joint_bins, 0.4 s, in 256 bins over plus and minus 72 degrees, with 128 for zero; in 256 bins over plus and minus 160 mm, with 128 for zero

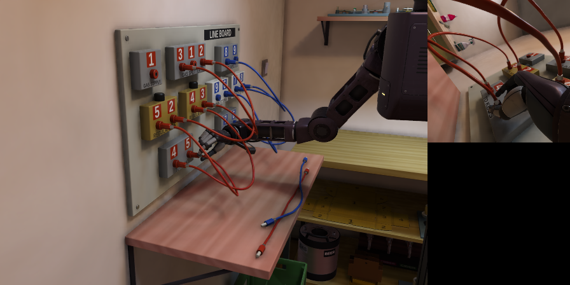R joints 27 18 2 57 103 -68 -115, 587 -152 144, 60 52 -61, 11 70 71, 11, tips 13 23 104, 13 56 105, 6 37 60, -9 33 54, -18 34 47. Torso joints 876. Base. Camera 298 962 547, 21 -93 -30, -98 -22 0

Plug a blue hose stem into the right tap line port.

125 129 129 134 128 129 132 40 128 130 128 128 126 128 127 128 129 128 128 128 128 128 129 128 128 128 128
